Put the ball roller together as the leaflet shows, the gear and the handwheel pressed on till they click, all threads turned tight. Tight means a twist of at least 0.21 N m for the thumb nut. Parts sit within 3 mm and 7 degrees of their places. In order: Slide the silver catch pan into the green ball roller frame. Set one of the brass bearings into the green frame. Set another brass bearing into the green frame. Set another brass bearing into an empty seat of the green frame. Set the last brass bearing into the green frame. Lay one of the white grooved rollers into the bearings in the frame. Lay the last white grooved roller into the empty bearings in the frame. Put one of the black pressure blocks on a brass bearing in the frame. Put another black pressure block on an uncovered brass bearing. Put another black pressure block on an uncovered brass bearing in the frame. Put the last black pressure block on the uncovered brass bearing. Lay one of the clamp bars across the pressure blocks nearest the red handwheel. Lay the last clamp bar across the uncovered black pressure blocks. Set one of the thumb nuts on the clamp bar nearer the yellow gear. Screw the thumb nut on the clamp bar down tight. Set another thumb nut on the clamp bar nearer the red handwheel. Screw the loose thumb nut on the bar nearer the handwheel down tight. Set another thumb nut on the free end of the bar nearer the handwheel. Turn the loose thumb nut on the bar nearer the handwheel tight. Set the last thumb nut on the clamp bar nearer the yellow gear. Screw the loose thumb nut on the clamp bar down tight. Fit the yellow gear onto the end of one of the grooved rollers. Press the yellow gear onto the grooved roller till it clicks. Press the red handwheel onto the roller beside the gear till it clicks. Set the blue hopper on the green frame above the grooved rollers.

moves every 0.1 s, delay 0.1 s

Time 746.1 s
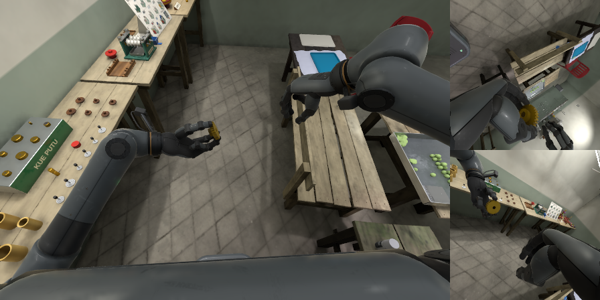C555 R546590339500600500431500572015t517531624i525563624m506562625r487540567e628557261 L492600333591466522468406488042t517485624i526427625m506426625r486457556e408612237 E497556

B566499495
B567500495
B568500497
B570500495
B572499493
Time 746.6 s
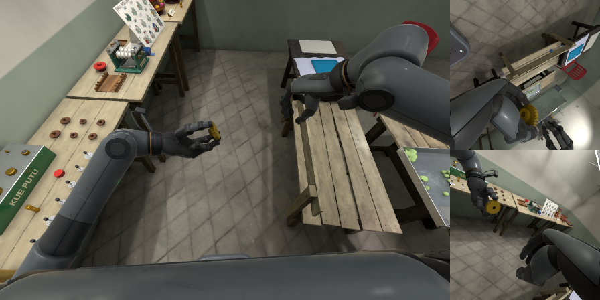C555 R546590339500600500431500572015t517531624i525563624m506562625r487540567e628557257 L492600333591466522468406488042t517485624i526427625m506426625r486457556e408612232 E497556

B573499493
B573499495
B574500497
B575500496
B576500494
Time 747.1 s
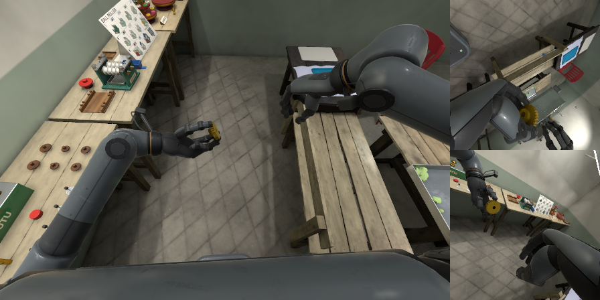C555 R546590339500600500431500572015t517531624i525563624m506562625r487540567e628557261 L491600333591466522468406488042t517485624i526427625m506426625r486457556e407612236 E497556

B575499493
B575499493
B576499495
B575500496
B575500495
